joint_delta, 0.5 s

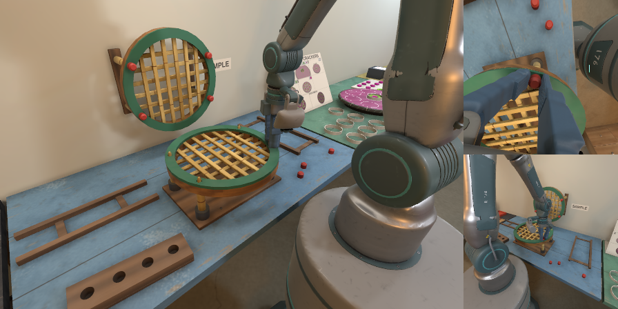R joints 3 8 137 0 36 -71, 374 -19 153, -1 0 -100, -93 38 1, 21. Torso joints 160. Base. Camera -92 427 516, 71 -45 -54, -53 -85 0

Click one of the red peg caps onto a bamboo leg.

R500506501500494500510 B500500500
